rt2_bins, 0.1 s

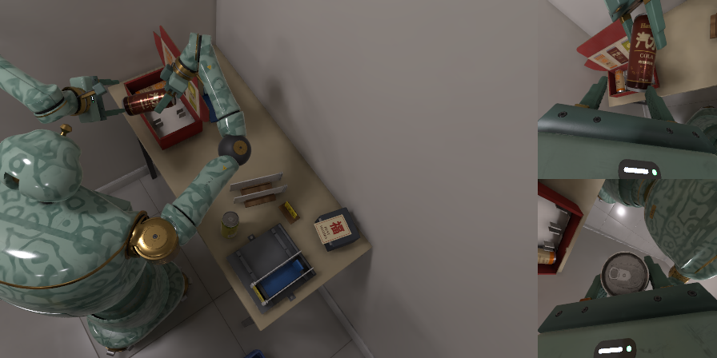R 468 -87 327, -50 44 -75, -87 -29 40, 58. L 412 10 379, 72 -28 -64, -69 -39 -60, 66. Base. Camera -111 -439 1250, 43 -2 -90, 25 -96 14

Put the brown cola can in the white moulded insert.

0 127 136 130 132 133 124 145 128 128 128 128 128 128 101 128 128 128
